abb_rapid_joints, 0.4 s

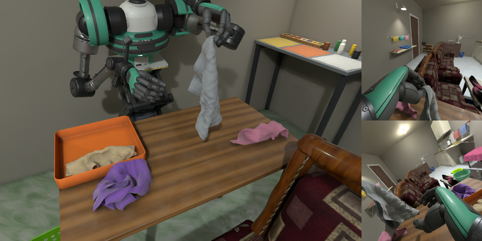R joints 6 20 -15 139 4 -50 88, 509 -81 214, 55 77 -32, 83 -55 11, 43, tips 15 18 124, 21 76 126, 4 76 125, -13 77 122, -27 78 109. L joints 83 31 -49 116 26 -99 99, 585 63 372, 54 -39 -74, -77 -58 -26, 0, tips 15 -43 122, 21 -57 125, 4 -56 124, -13 -53 122, -28 -54 109. Torso joints 199. Base. Camera 1140 -333 541, -73 38 -56, 46 89 1
T_ROB_R: MoveAbsJ [6.2,19.9,-14.8,138.9,4.2,-49.7,88.4], vmax, fine, tool0;
T_ROB_R: g_MoveTo 43.2;
T_ROB_R: Set_thumb [15.0,17.7,124.2];
T_ROB_R: Set_index [21.1,75.9,125.5];
T_ROB_R: Set_middle [3.9,75.9,125.5];
T_ROB_R: Set_ring [-12.5,76.7,121.8];
T_ROB_R: Set_little [-27.3,78.5,109.2];
T_ROB_L: MoveAbsJ [83.3,30.6,-49.3,116.2,25.5,-98.8,99.1], vmax, fine, tool0;
T_ROB_L: g_MoveTo 0.0;
T_ROB_L: Set_thumb [15.4,-43.5,122.5];
T_ROB_L: Set_index [21.5,-56.7,125.1];
T_ROB_L: Set_middle [4.1,-56.2,124.2];
T_ROB_L: Set_ring [-12.7,-52.6,122.0];
T_ROB_L: Set_little [-28.1,-54.3,108.8];
Set_torso [198.9];
Set_base [0.0,0.0,0.0];

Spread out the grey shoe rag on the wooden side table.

T_ROB_R: MoveAbsJ [4.4,14.1,-17.4,141.0,-5.5,-53.1,90.4], vmax, fine, tool0;
T_ROB_R: g_MoveTo 41.3;
T_ROB_R: Set_thumb [15.0,18.7,124.3];
T_ROB_R: Set_index [21.1,75.6,125.5];
T_ROB_R: Set_middle [3.9,74.9,125.5];
T_ROB_R: Set_ring [-12.6,76.5,121.7];
T_ROB_R: Set_little [-27.2,78.3,109.2];
T_ROB_L: MoveAbsJ [85.2,26.7,-52.0,113.4,21.3,-104.1,102.8], vmax, fine, tool0;
T_ROB_L: Set_thumb [16.1,-49.1,119.8];
T_ROB_L: Set_index [20.6,-51.4,123.0];
T_ROB_L: Set_middle [4.2,-54.8,123.5];
T_ROB_L: Set_ring [-12.7,-52.5,122.0];
T_ROB_L: Set_little [-28.0,-54.2,108.8];
